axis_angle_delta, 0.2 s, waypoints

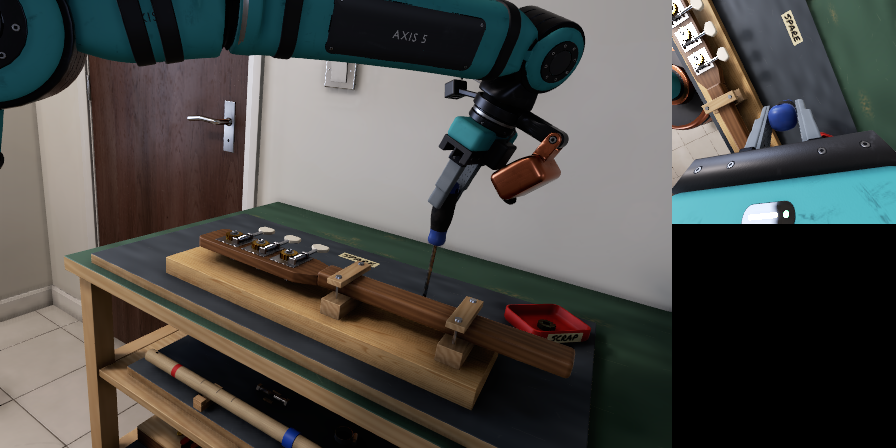R 708 -442 196, 10 36 -93, 96 -28 0, 32. Camera 66 -582 335, 86 42 -30, 47 -88 11

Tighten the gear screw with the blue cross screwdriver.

position: 0.1 0.1 -0.5; rotation: -0.96 0.28 0.00 16.5; gripper: 3.0
